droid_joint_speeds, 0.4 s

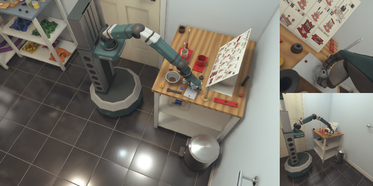R joints 16 53 67 23 0, 767 -192 789, 0 0 -100, 96 -28 0, 39, tips 15 19 125, 24 73 125, 7 74 125. Torso joints 486. Base. Camera 693 -1070 2125, -19 48 -86, 96 28 -6

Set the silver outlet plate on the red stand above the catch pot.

[0.00, 0.00, 0.00, 0.00, 0.00, 0.70, 0.000, 0.018, -0.003, 0.000, -0.004, 0.000, 0.000, -0.002, 0.000, 0.000, 0.000, 0.000, 0.000]
